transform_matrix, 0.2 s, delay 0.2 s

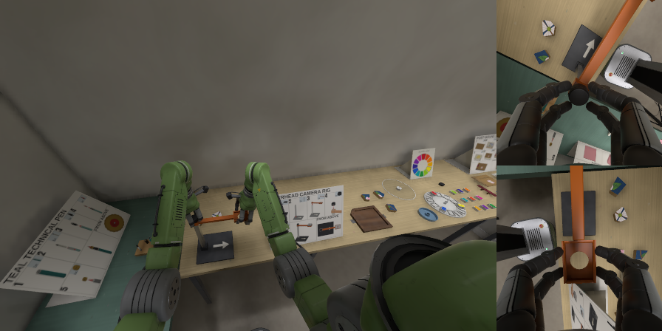R 525 -125 268, 4 26 -97, 99 -16 0, 46, tips 18 -31 146, 18 31 146, -18 31 146, -18 -31 146. L 556 74 297, 0 0 -100, -94 -33 0, 23, tips 18 20 146, 18 -19 146, -18 -19 146, -18 20 146. Base. Camera 116 -26 911, 73 -23 -64, -30 -95 0
right matrix: 0.156 0.987 0.038 0.525 0.953 -0.161 0.256 -0.125 0.259 -0.004 -0.966 0.268; gripper: 0.046; thumb: 0.018 -0.031 0.146; index: 0.018 0.031 0.146; middle: -0.018 0.031 0.146; ring: -0.018 -0.031 0.146
left matrix: 0.333 -0.943 0.000 0.556 -0.943 -0.333 0.001 0.074 -0.001 -0.001 -1.000 0.297; gripper: 0.023; thumb: 0.018 0.020 0.146; index: 0.018 -0.019 0.146; middle: -0.018 -0.019 0.146; ring: -0.018 0.020 0.146
base: 0.000 0.000 0.000

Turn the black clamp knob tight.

right matrix: 0.157 0.987 0.038 0.525 0.953 -0.161 0.256 -0.125 0.259 -0.004 -0.966 0.268; gripper: 0.031; thumb: 0.018 -0.021 0.144; index: 0.018 0.017 0.143; middle: -0.018 0.018 0.143; ring: -0.018 -0.018 0.143
left matrix: 0.297 -0.955 -0.002 0.556 -0.955 -0.297 0.002 0.074 -0.002 0.001 -1.000 0.297; gripper: 0.014; thumb: 0.018 0.015 0.146; index: 0.018 -0.014 0.146; middle: -0.018 -0.014 0.146; ring: -0.018 0.014 0.146
